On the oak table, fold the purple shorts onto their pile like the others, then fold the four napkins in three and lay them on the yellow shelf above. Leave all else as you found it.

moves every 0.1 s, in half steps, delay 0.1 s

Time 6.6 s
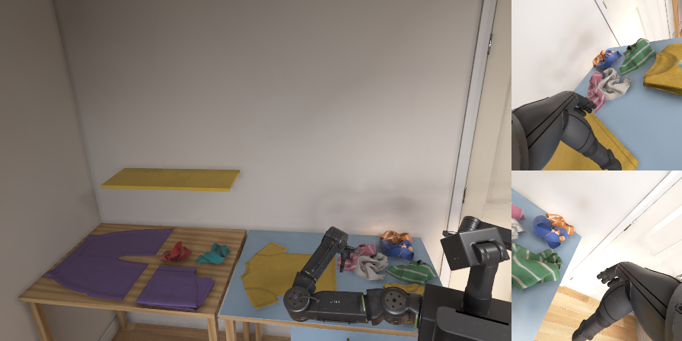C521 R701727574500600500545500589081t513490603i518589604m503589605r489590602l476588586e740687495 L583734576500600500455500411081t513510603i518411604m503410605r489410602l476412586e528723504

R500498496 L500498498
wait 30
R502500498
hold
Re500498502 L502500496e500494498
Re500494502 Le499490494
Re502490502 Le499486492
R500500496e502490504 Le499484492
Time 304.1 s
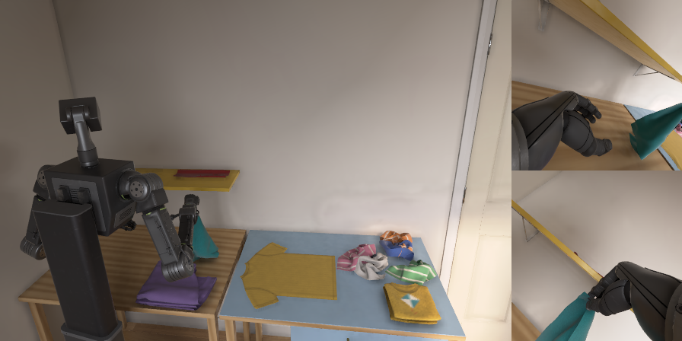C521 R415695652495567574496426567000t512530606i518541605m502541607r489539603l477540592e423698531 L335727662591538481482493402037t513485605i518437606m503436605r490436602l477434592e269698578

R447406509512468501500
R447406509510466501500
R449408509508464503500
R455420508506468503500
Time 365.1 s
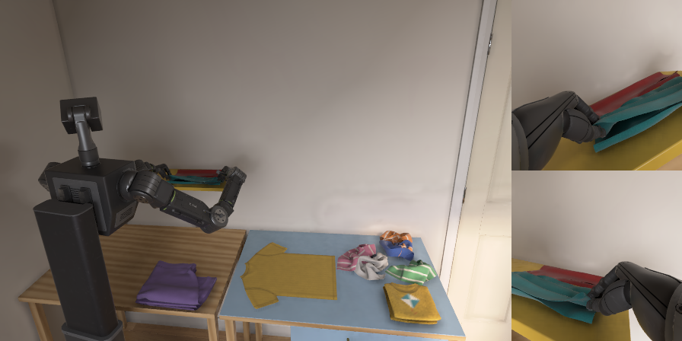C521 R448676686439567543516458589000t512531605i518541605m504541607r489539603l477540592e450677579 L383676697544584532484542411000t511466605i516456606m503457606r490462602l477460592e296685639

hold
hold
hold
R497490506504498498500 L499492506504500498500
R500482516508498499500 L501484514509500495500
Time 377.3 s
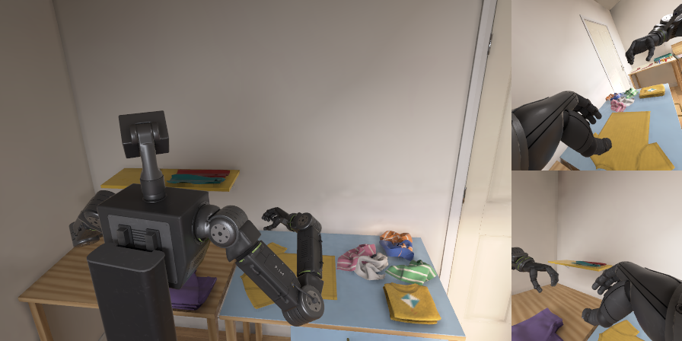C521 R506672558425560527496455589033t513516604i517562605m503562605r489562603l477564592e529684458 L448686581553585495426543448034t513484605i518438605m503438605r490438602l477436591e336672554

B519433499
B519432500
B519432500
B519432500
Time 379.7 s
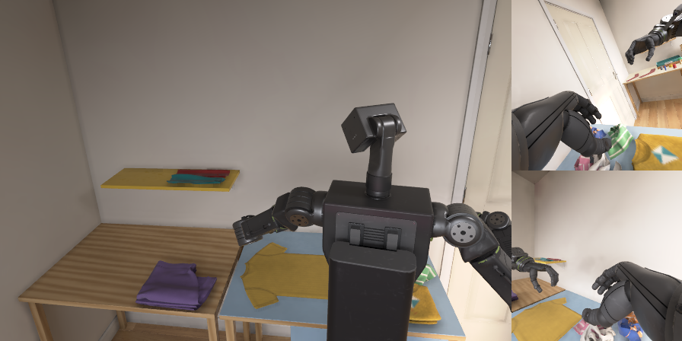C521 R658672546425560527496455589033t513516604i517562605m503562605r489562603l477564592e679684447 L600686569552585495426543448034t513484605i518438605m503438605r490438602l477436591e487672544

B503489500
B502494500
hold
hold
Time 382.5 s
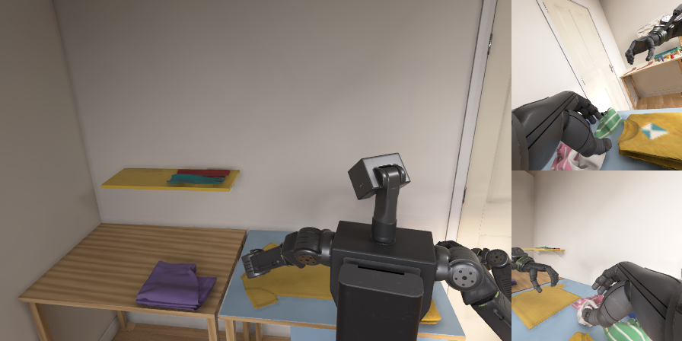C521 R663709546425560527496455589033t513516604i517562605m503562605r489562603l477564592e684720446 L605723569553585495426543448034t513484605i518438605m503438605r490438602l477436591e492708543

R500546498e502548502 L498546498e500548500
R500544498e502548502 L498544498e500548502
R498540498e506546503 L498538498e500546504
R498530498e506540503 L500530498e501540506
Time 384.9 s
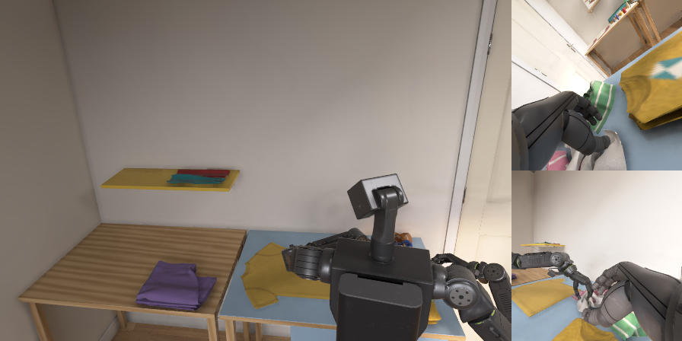C521 R663722546425560527496455589033t513516604i517562605m503562605r489562603l477564592e685734446 L630755597510599509402512482027t513480604i518441605m503441605r490441602l477439591e531717565

L538560538514514519500
L527550527511510515500
L515530516507504509500
hold
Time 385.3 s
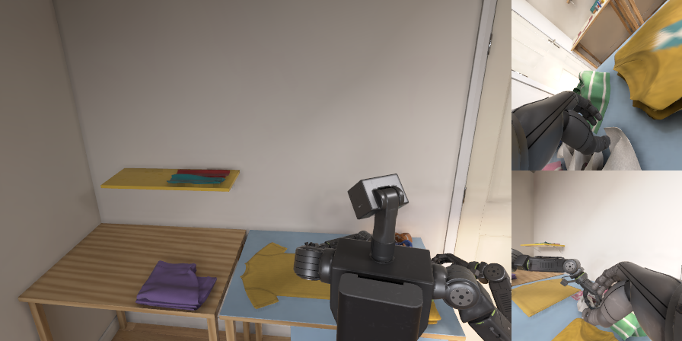C521 R663722546425560527496455589033t513516604i517562605m503562605r489562603l477564592e685734446 L637765603499599516400501491027t513480604i518441605m503441605r490441602l477439591e545716565

hold
hold
hold
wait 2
L498500498
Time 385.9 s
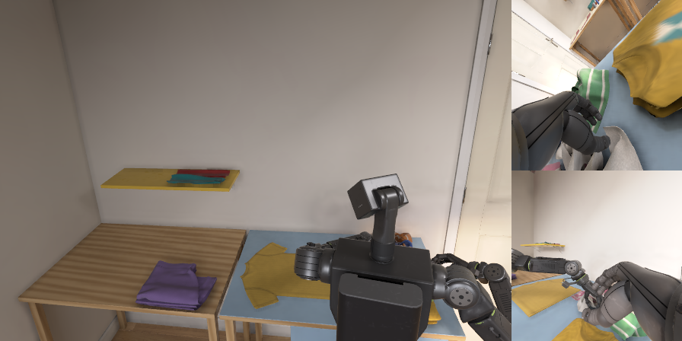C521 R663722546425560527496455589033t513516604i517562605m503562605r489562603l477564592e685734446 L637766604498599517400500491027t513480604i518441605m503441605r490441602l477439591e547716565

L498506498
L498510498
L498512500
L498512500
L496512500
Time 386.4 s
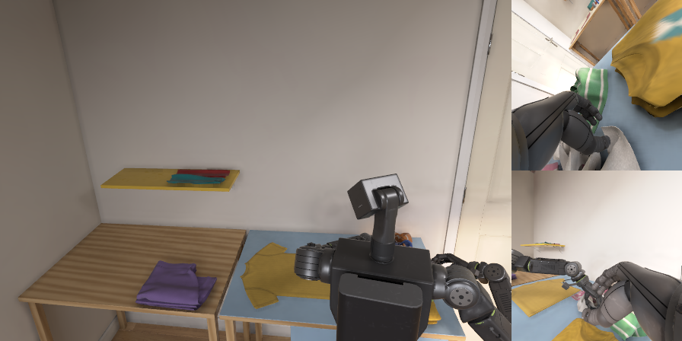C521 R663722546425560527496455589033t513516604i517562605m503562605r489562603l477564592e685734446 L637768604498599517400500491027t513480604i518441605m503441605r490441602l477439591e548717564

L496512498
L496514500
L498514500
L498514500
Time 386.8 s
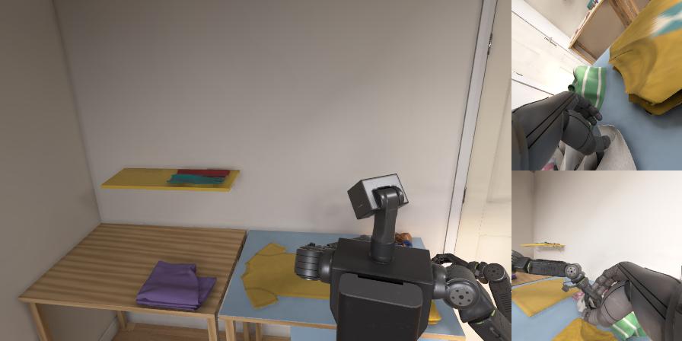C521 R663722546425560527496455589033t513516604i517562605m503562605r489562603l477564592e685734446 L637770604498599517400500491027t513480604i518441605m503441605r490441602l477439591e548717564

L498512498500502500500
L498512498
L498512498
L498512498
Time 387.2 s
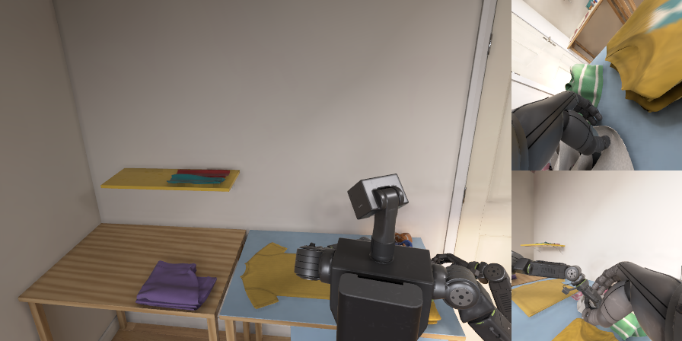C521 R663722546425560527496455589033t513516604i517562605m503562605r489562603l477564592e685734446 L637773604498599517400500491027t513480604i518441605m503441605r490441602l477439591e549718563

L498508498
L498498500
hold
L498498500
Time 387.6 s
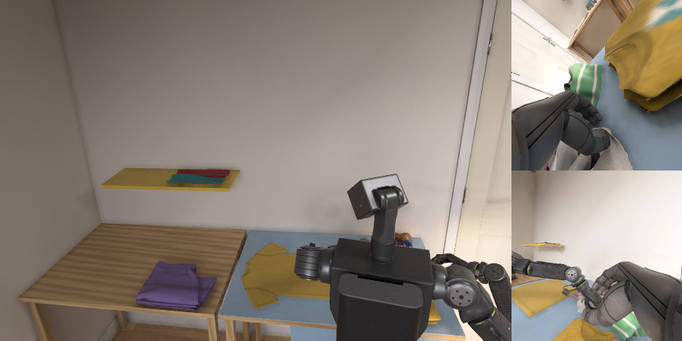C521 R663722546425560527496455589033t513516604i517562605m503562605r489562603l477564592e685734446 L638773604499599517400500491027t512480604i517442605m503441605r490441602l477439591e549719563

hold
hold
Li500499501
Lt500497500i500502500m500503500r500503500l500503500
L496498498t500496500i500505500m500505500r500505500l500505500
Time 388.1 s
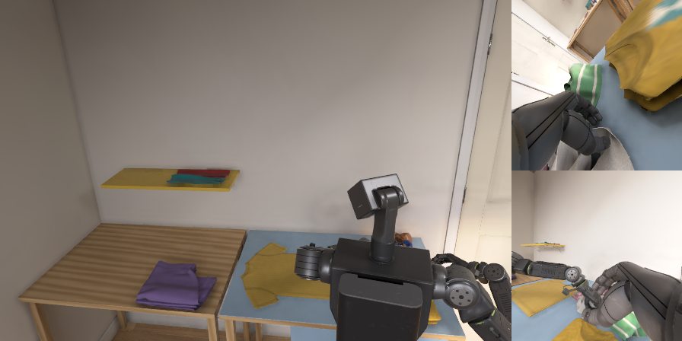C521 R663722546425560527496455589033t513516604i517562605m503562605r489562603l477564592e685734446 L638773604499599517400500491027t513480604i518442605m503441605r490441602l477439591e549719563

Lt500496500i500506500r500505500l500505500
Lt500496500i500505500m500505500r500505500l500505500
L496500500t500497500i500505500m500505500r500505500l500504500
Lt500497500i500506500m500505500r500505500l500504500
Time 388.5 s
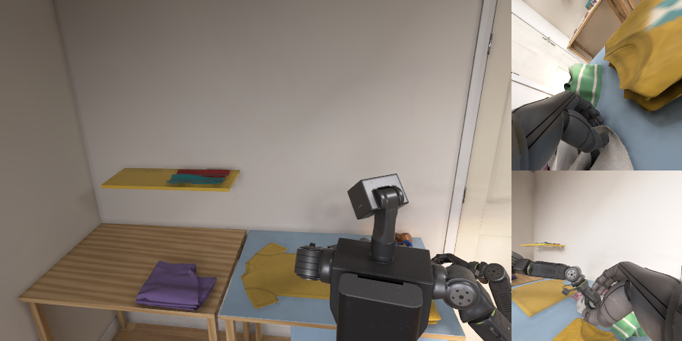C521 R663722546425560527496455589033t513516604i517562605m503562605r489562603l477564592e685734446 L637773604498599517400500491017t513476604i518447605m503446605r490446602l477445591e549719563

Lt500496500i500505500m500505500r500505500l500504500
L496500498t500496500i500506500m500505500r500505500l500504500
L494500497t500496500i500506500m500505500r500505500l500504500
L492500497t500496500i500507499m500505500r500505500l500504500
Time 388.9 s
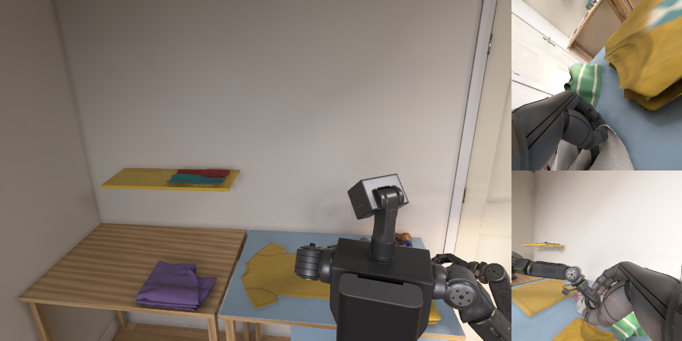C521 R663722546425560527496455589033t513516604i517562605m503562605r489562603l477564592e685734446 L637773604499599517400500491005t513471604i518454606m503453605r490454602l477450591e549719563

Lt500496500i500507498m500505500r500505500l500504500
L494500499t500496500m500505500r500505500l500504500
L494500499t500494500m500505500r500505500l500505500
Lt500493500l500505500
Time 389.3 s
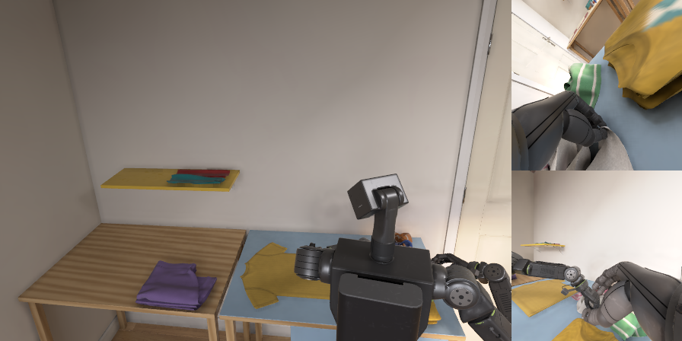C521 R663722546425560527496455589033t513516604i517562605m503562605r489562603l477564592e685734446 L636773604499599517400500491000t513469605i518458605m503458606r490460602l477456592e548719563

Lt500494498i499503499
Lt501488495i499507497m501505497
Lt502482493i498511496m501507497
Lt502480493i499511496m501506497
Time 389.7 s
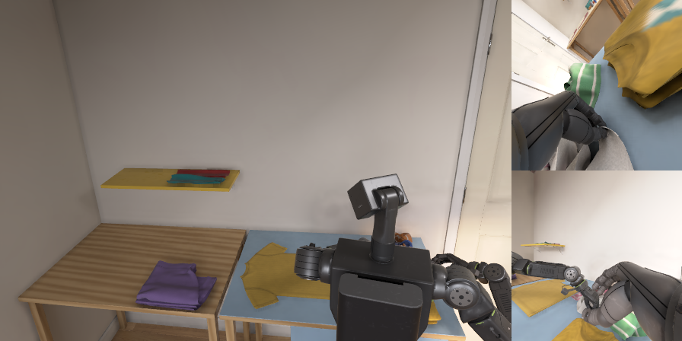C521 R663722546425560527496455589033t513516604i517562605m503562605r489562603l477564592e685734446 L636773604498599517400500491000t512469605i518458605m503461606r490462602l477460592e548719563

hold
hold
hold
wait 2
L496488498502498496500
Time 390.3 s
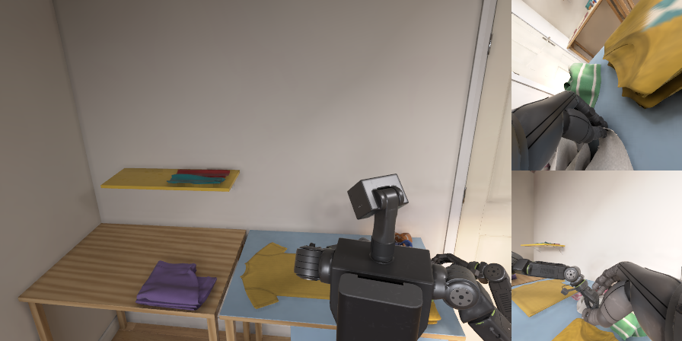C521 R663722546425560527496455589033t513516604i517562605m503562605r489562603l477564592e685734446 L636773604498599517400500491000t512467605i520460605m504461606r490462602l477460592e548719563

L494472497503496494500
L490452495503494490500
L487438491503492488500
L481432488503490486500
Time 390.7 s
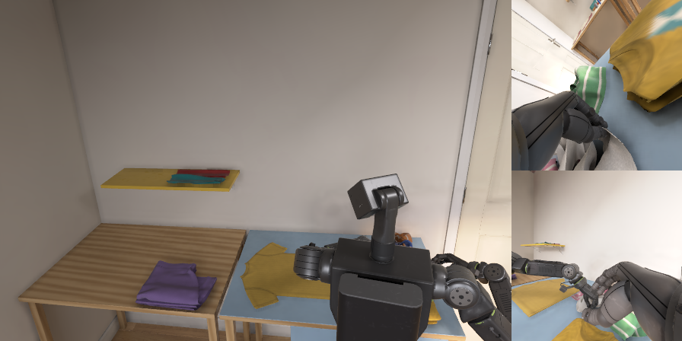C521 R663722546425560527496455589033t513516604i517562605m503562605r489562603l477564592e685734446 L636769604501598518401503489000t512467605i520460605m504461606r490462602l477460592e545719564

L481432488504490484500
L479436488502490480500
L475440485502488478500
L472442483504486476500
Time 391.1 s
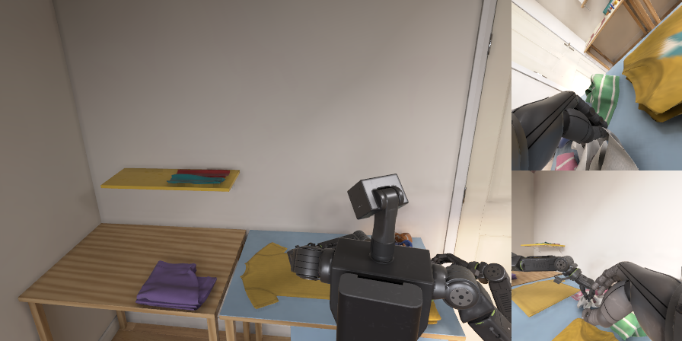C521 R663722546425560527496455589033t513516604i517562605m503562605r489562603l477564592e685734446 L633758602509597521402512484000t512467605i520460605m504461606r490462602l477460592e536718564

L470444481504486476500
L470446479504486478500
L468448479504486478500
L468450479504486478500
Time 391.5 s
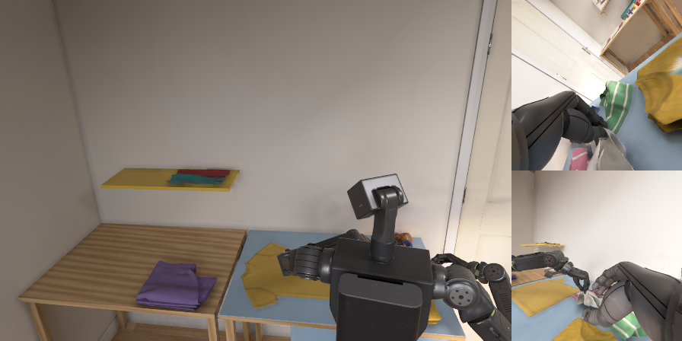C521 R663722546425560527496455589033t513516604i517562605m503562605r489562603l477564592e685734446 L628746599522594525407528475000t512467605i520460605m504461606r490462602l477460592e526720562

L468452477504486476500
L468452475506486477500
L471452473506486479500
L473452471504486478500
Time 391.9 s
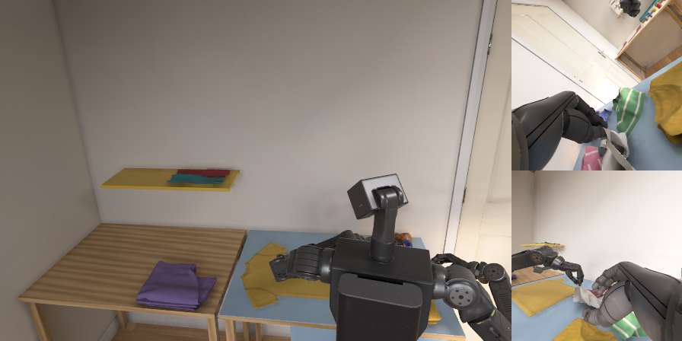C521 R663722546425560527496455589033t513516604i517562605m503562605r489562603l477564592e685734446 L624739596531590530414540469000t512467605i520460605m504462606r490462602l477460592e518724558

L475452469504486478500
L475454467504486476500
L475454467506486477500
L477454466504486478500
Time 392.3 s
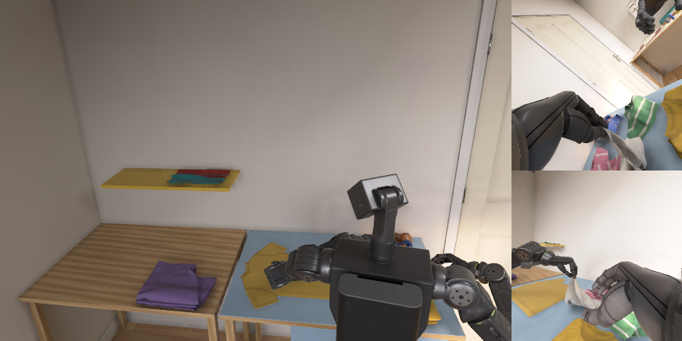C521 R663722546425560527496455589033t513516604i517562605m503562605r489562603l477564592e685734446 L619729590541584536424554463000t512467605i520460605m504462606r490462602l477460592e513728553

L477454464504486478500
L478456462504486478500e491526465
L478456462506486477500e492528463
L478458462506486477500
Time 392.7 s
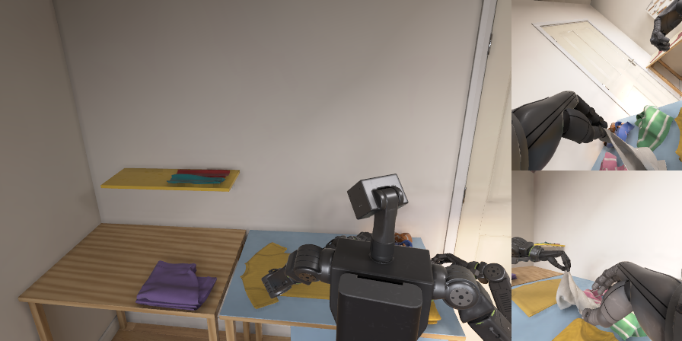C521 R663722546425560527496455589033t513516604i517562605m503562605r489562603l477564592e685734446 L615721584549576542436564458000t512467605i520460605m504462606r490462602l477460592e511732546

L478458462506486479500
L481464466504488482500
L485472472503490486500
L491484485503494490500
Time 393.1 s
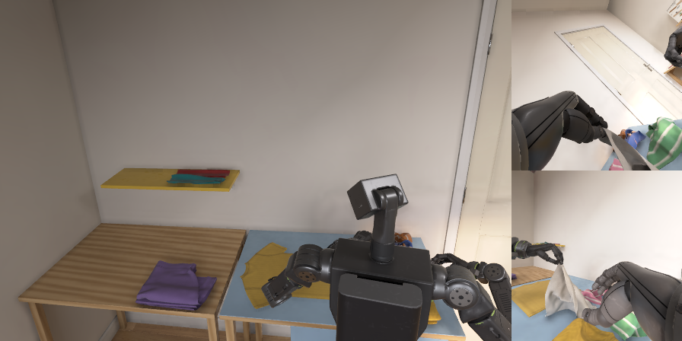C521 R663722546425560527496455589033t513516604i517562605m503562605r489562603l477564592e685734446 L612713578554569549448573456000t512467605i520460605m504462606r490462602l477460592e510738540

L495494493
hold
hold
hold
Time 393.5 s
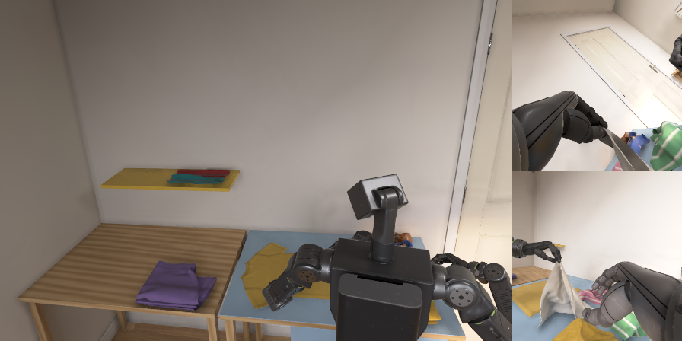C521 R663722546425560527496455589033t513516604i517562605m503562605r489562603l477564592e685734446 L611712577555566550451575455000t512467605i520460605m504462606r490462602l477460592e511739537

hold
hold
hold
R498496498 L498496498
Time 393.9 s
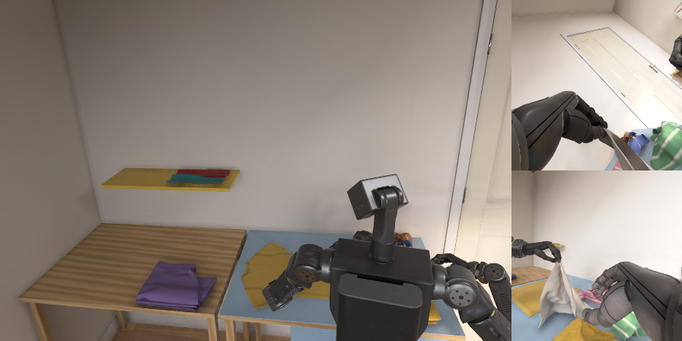C521 R663722546425560527496455589033t513516604i517562605m503562605r489562603l477564592e685734446 L611712577555566550451575455000t512467605i520460605m504462606r490462602l477460592e511739537

R498488498e500490500 L498488498e500488502
R498476498e500478500 L498476498e500476502
R498464498e500464502 L498464498e500462500
R498452498e502454502 L498452498e502454502
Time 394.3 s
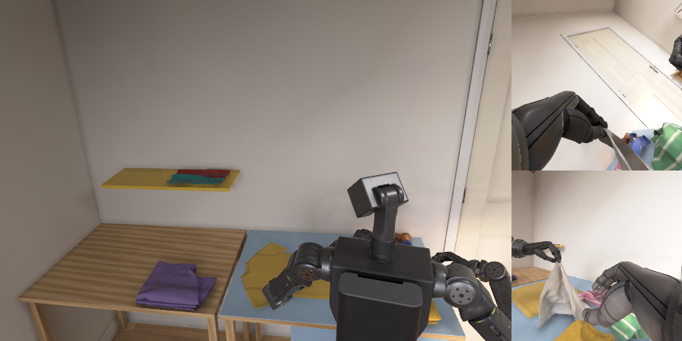C521 R663720546425560527496455589033t513516604i517562605m503562605r489562603l477564592e685733446 L611710577555566550451575455000t512467605i520460605m504462606r490462602l477460592e511738537

R498442500e504448502 L498442498e503448506
R498436500e506446505 L498436500e505446509
R498442500e504448502 L498440500e504448504
R498446498e502448500 L498446500e502448502
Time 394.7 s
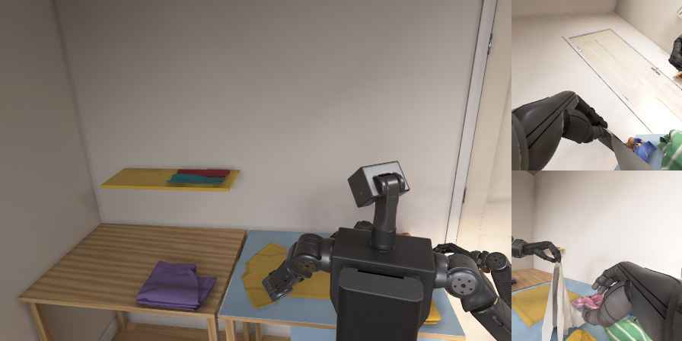C521 R663710546425560527496455589033t513516604i517562605m503562605r489562603l477564592e685724447 L611700577555567550451575455000t512467605i520460605m504462606r490462602l477460592e511729538

R498452498e498450500 L498452498e498450498
R498450498e498450500 L498452498e498448498
R498448498e498450502 L496448498e500448498
R498446498e500448502 L496446498e500448500
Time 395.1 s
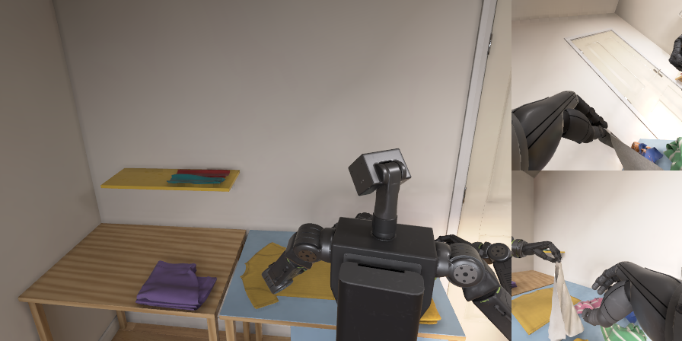C521 R663702546425560527496455589033t513516604i517562605m503562605r489562603l477564592e685715447 L611692577555567550451575455000t512467605i520460605m504462606r490462602l477460592e511720538

R498446498e502448500 L498446498e502448502
R498448498e500450500 L498450498e502450500
R498450498e500450500 L498450498e502450500
R498450498e500450502 L498450498e500450500
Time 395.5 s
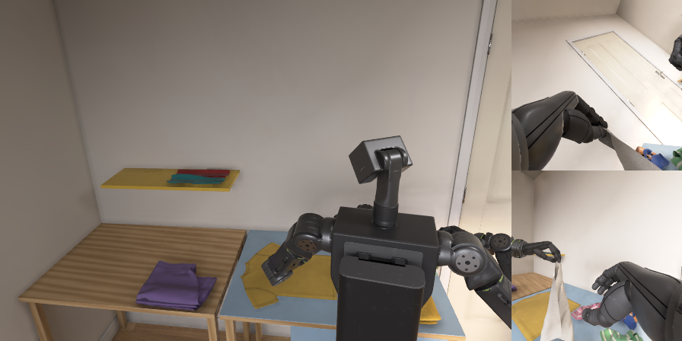C521 R663692546425560527496455589033t513516604i517562605m503562605r489562603l477564592e686706447 L611682577555567550451575455000t512467605i520460605m504462606r490462602l477460592e511711538

R498450498e500450502 L498448500e500450500
R498448498e500450502 L498448500e500448500
R498446500e500448502 L498448498e500448502
R496448500e500448502 L498448498e500448500
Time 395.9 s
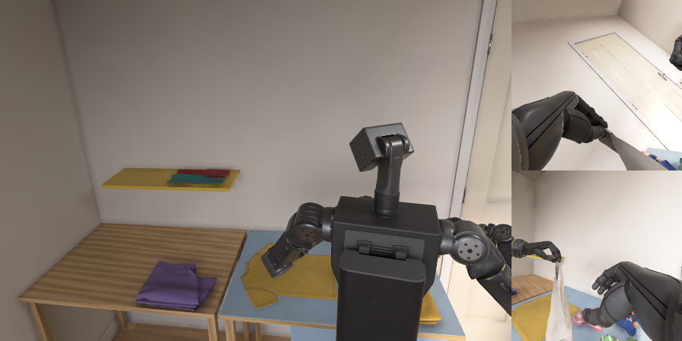C521 R663683546425560527496455589033t513516604i517562605m503562605r489562603l477564592e685697447 L611673577555567550451575455000t512467605i520460605m504462606r490462602l477460592e511702538

R496448498e500448500 L498448498e500448500
R498454498e498450500 L496454498e498450496
R498462498e494456499 L496462498e495454491
R498476498e496470500 L498476498e497468494
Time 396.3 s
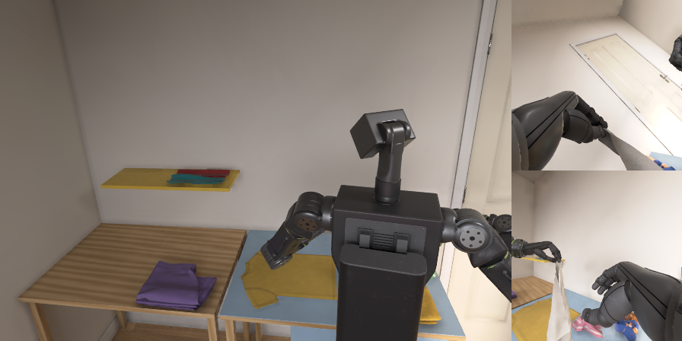C521 R663675546425560527496455589033t513516604i517562605m503562605r489562603l477564592e685688446 L611665577555567550451575455000t512467605i520460605m504462606r490462602l477460592e511693538

Le500484498
L498496498
hold
hold
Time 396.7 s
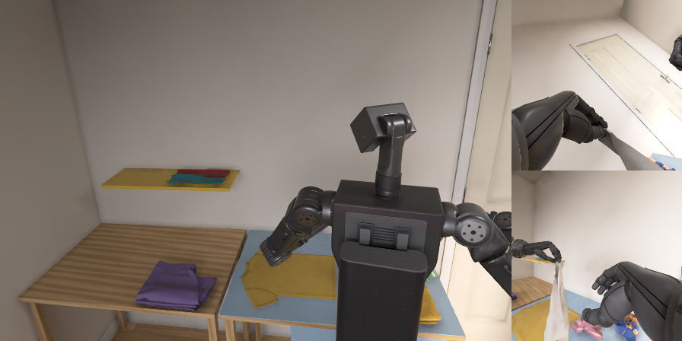C521 R663673546425560527496455589033t513516604i517562605m503562605r489562603l477564592e685684446 L611662577555567550451575455000t512467605i520460605m504462606r490462602l477460592e511689537

hold
hold
hold
hold
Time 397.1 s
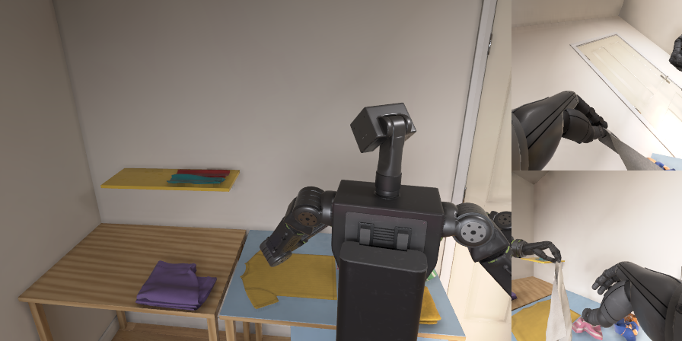C521 R663672546425560527496455589033t513516604i517562605m503562605r489562603l477564592e685684446 L611662577555566550451575455000t512467605i520460605m504462606r490462602l477460592e511689537

hold
hold
hold
hold
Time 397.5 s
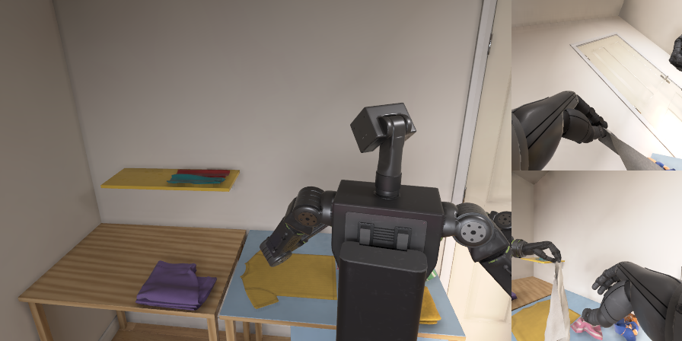C521 R663672546425560527496455589033t513516604i517562605m503562605r489562603l477564592e685684446 L611662577555566550451575455000t512467605i520460605m504462606r490462602l477460592e511689537

hold
hold
hold
hold
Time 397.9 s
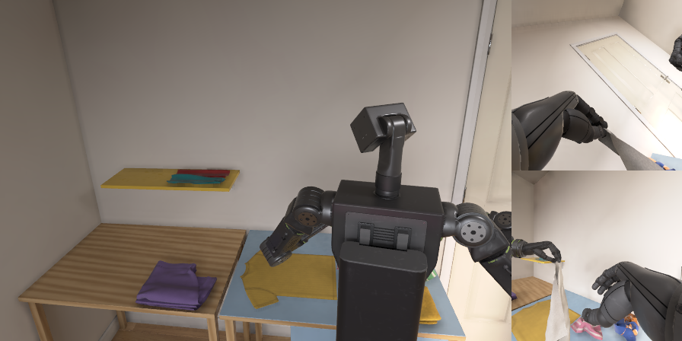C521 R663672546425560527496455589033t513516604i517562605m503562605r489562603l477564592e685684446 L611662577555566550451575455000t512467605i520460605m504462606r490462602l477460592e511689537

hold
hold
hold
hold
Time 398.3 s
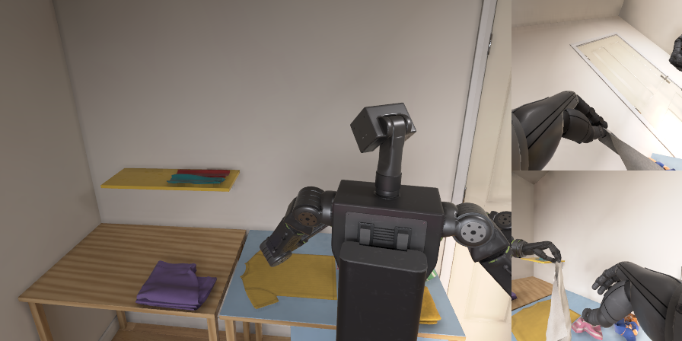C521 R663672546425560527496455589033t513516604i517562605m503562605r489562603l477564592e685684446 L611662577555566550451575455000t512467605i520460605m504462606r490462602l477460592e511689537

hold
hold
hold
hold
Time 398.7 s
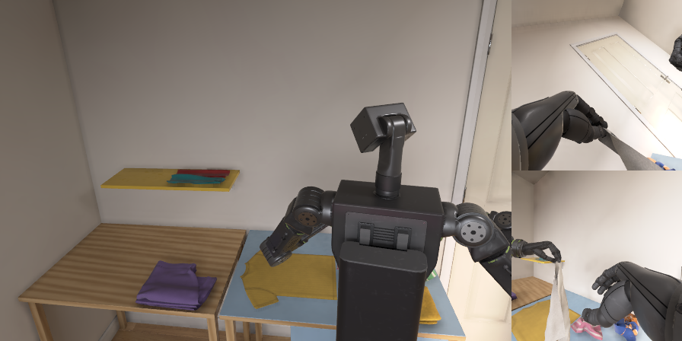C521 R663672546425560527496455589033t513516604i517562605m503562605r489562603l477564592e685684446 L611662577555566550451575455000t512467605i520460605m504462606r490462602l477460592e511689537

hold
R496506500498500502500t500505500i500495500m500496500r500496499l500498500 L496498500500504502500
R492516501496500504500t500504500i500498500m500499500l500496500 L494498499498506502500
R488528503491500507500t500509499i500495499m500498500 L492498499498512504500
R485538505487502511500t500501500i500499500 L492498499497516506500
R483542506485502513500t500504499i500496499m500498500 L492498499497518508500
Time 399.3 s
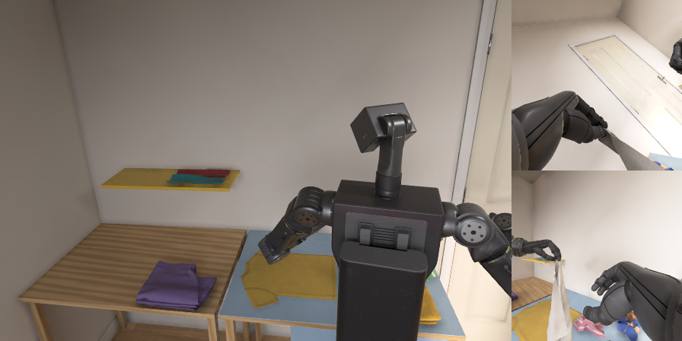C521 R662675547424559526497457590026t513521604i517559605m503560605r489559602l477561592e684685446 L611662577556568548448574456000t512467605i520460605m504462606r490462602l477460592e509687539

R481544506485502513500t500498500i501500500 L490498499497520508500
R481544506485502513500 L490498499497520506500
R481544506485500513500i500501501m500499500 L490496499497520506500
R479544508485500513500 L492496499497520506500
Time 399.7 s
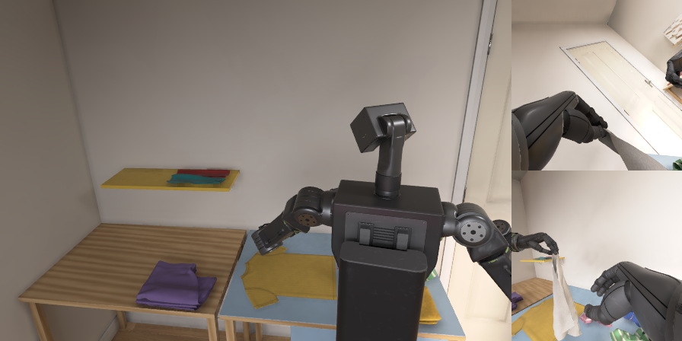C521 R660682548420556522501465593022t513523604i518557605m503558605r489559602l477560592e682687447 L610662577558571541441571461000t512467605i520460605m504462606r490462602l477460592e503680543

R479544508485500511500 L492496499497520508500
R477542508485502511500 L492498499499520508500
R477542508485502511500 L490498499497518508500
R475540508487502513500 L490498499497518506500
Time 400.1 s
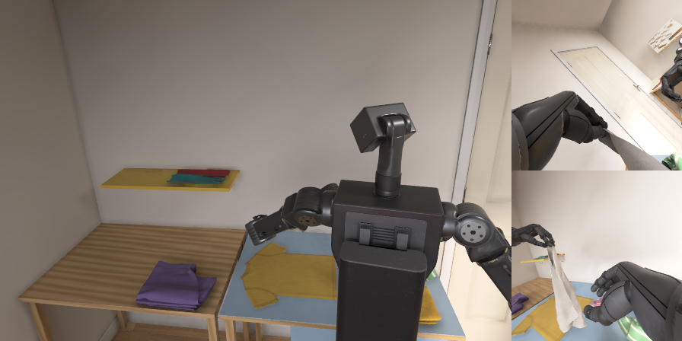C521 R656691549415551516504475597024t513521604i518557606m503558605r489559602l477560592e680689448 L609662576559574532433567469000t512467605i520461605m504461606r490462602l477460592e497673548

R475542508487502513500 L490496499497520506500
R475540508487502513500 L492498499497520506500
R475540510487502511500 L492496499497520508500
R475540510487500509500 L494496499497520508500
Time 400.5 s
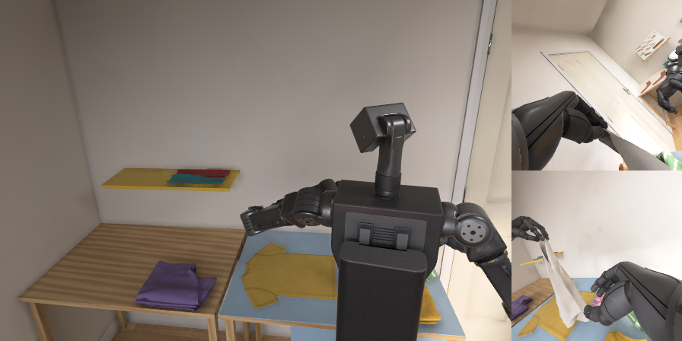C521 R651698551412545513506484598024t513521604i518557606m503558605r489559602l477560592e677691450 L607662576559577524427564476000t512467605i520461605m504461606r490462602l477460592e493664551

R473540509487500509500 L492496499497520508500
R471540509487500509500 L492498499497520508500
R469538509487502509500 L492498499497518506500
R469538509489502509500 L492498497497518506500
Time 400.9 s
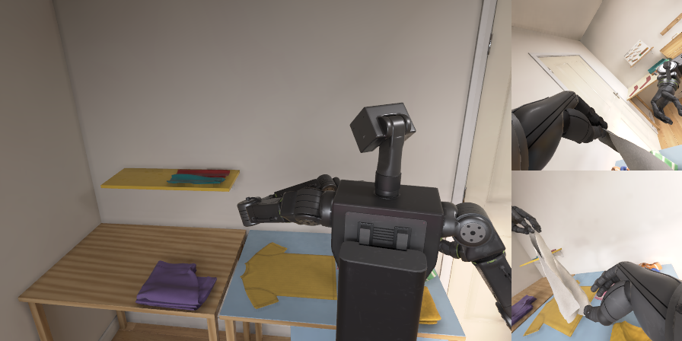C521 R646705553409540510507492599024t513521604i518557606m503558605r489559602l477560592e674693452 L606662576558580516421560484000t512466605i520461605m504461606r490462602l477460592e491656554

R467538509489502511500 L492496499497518506500e495466512
R467538511489502511500 L494496499497520508500
R465538511487500509500 L494496499497520508500
R465538511487500509500 L494498499497520508500
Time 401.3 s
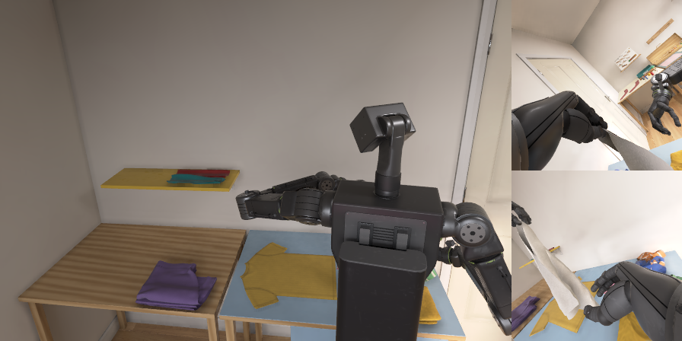C521 R641712555407535508508500600024t513521604i518557606m503558605r489559602l477560592e671696454 L605662576556582508418557492000t512466605i520461604m504461606r490462602l477460592e490651556

R463538510489500509500 L494498497497520508500
R461536510489502509500 L494498497497520508500
R461534510489502509500 L494496495497518506500
R467528509489502507500 L496496498497516506500
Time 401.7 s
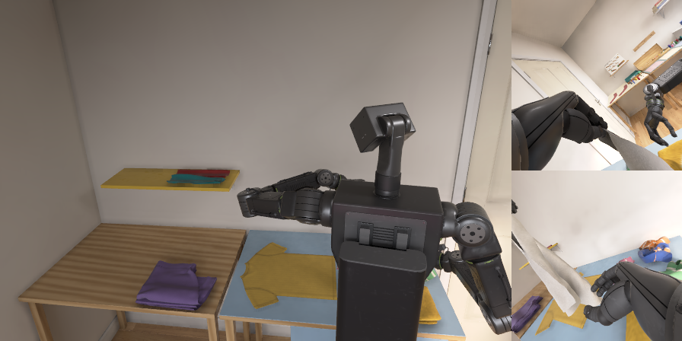C521 R634719557405530506508507599024t513521604i518557606m503558605r489559602l477560592e667698458 L604662576552585500415552502000t512466605i520461604m504461606r490462602l477460592e491650557

R475522508491500505500 L496496498498512504500
R485512505496500504500 L498498498500508502500
Lt503482493
L500498496
